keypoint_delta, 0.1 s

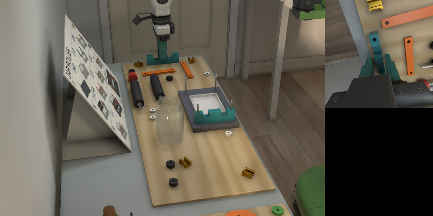R -20 746 1556, 1 100 0, 15 0 -99, 29. Base. Camera 796, -1 54 84, 100 3 0

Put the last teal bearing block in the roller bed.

R500514500 B500500500
